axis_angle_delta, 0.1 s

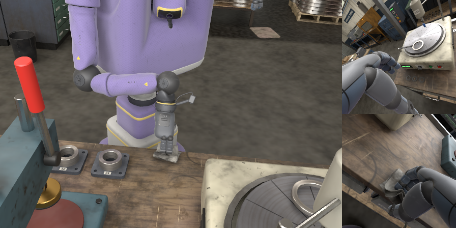R 408 -203 23, -14 17 -97, 65 -72 -23, 32, tips 16 19 106, 26 66 105, 7 66 105. L 475 -44 477, -1 0 -100, -100 0 1, 83, tips 17 11 104, 26 -92 107, 7 -92 107. Camera 1016 -769 718, -60 56 -57, 65 76 6

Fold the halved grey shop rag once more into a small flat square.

right position: -0.2 0.1 -0.2; rotation: 0.73 0.60 -0.32 1.5; gripper: 4.3; thumb: 0.0 -0.3 0.0; index: 0.0 0.8 0.1; middle: 0.0 0.8 0.1
left position: 0.0 0.0 0.0
